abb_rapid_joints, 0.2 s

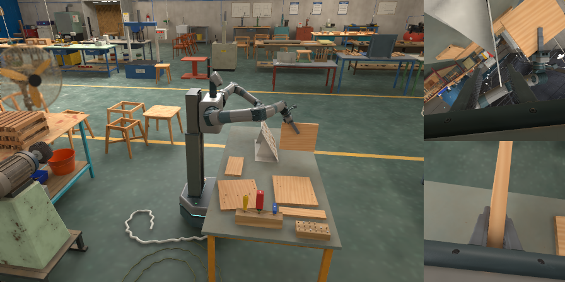R joints 109 30 -104 98 -108 71 -106, 761 -135 254, 57 -1 -82, -2 -100 0, 18. L joints 102 82 -123 119 -1 43 41, 470 236 227, 15 -98 -15, 86 5 51, 50. Torso joints 624. Base. Camera 434 -2355 1220, -15 89 -44, 99 16 -1
T_ROB_R: MoveAbsJ [109.2,29.8,-104.5,98.1,-108.1,71.0,-105.8], vmax, fine, tool0;
T_ROB_R: g_MoveTo 17.9;
T_ROB_L: MoveAbsJ [102.2,81.9,-122.5,119.5,-1.3,42.7,40.6], vmax, fine, tool0;
T_ROB_L: g_MoveTo 50.2;
Set_torso [624.4];
Set_base [0.0,0.0,0.0];

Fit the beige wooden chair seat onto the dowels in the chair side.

T_ROB_R: MoveAbsJ [109.4,29.9,-104.4,98.4,-108.4,71.1,-105.5], vmax, fine, tool0;
T_ROB_R: g_MoveTo 0.2;
T_ROB_L: MoveAbsJ [100.0,78.6,-121.4,121.3,1.3,37.8,38.1], vmax, fine, tool0;
Set_base [0.1,0.1,0.0];
